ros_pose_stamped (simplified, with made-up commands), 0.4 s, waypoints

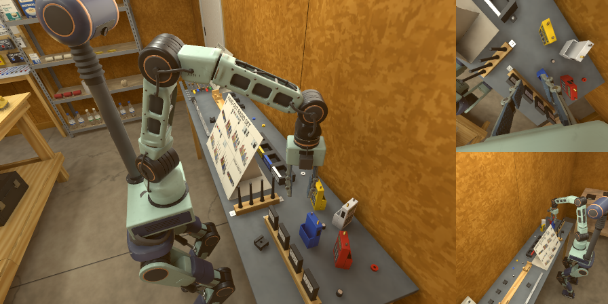R 428 -228 1035, 0 -1 -100, 88 -47 0, 46. Base. Camera 114 -658 1590, 18 77 -61, 95 -30 -9
pose: {position: {x: 0.4280, y: -0.2280, z: 1.0349}, orientation: {x: 0.856, y: 0.516, z: -0.002, w: 0.002}}
gripper: {position: 0.0461}
base: {forward: 0.0000, left: 0.0000, turn_left: 0.000}

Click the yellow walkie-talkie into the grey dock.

pose: {position: {x: 0.5484, y: -0.1731, z: 1.0061}, orientation: {x: 0.802, y: 0.597, z: -0.002, w: 0.005}}
base: {forward: -0.0001, left: 0.0002, turn_left: 0.000}
